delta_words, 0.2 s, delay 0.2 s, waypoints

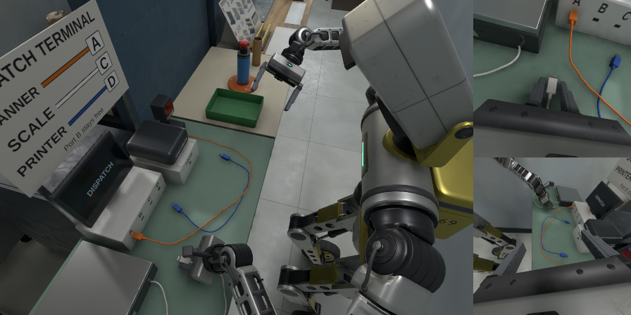R 108 511 644, -46 49 -74, -87 -42 26, 110. L -139 761 234, -68 71 20, 28 0 96, 29. Base. Camera 778, 0 78 62, 100 0 0

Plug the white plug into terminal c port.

L up 5 away 1 close 29 B500500500
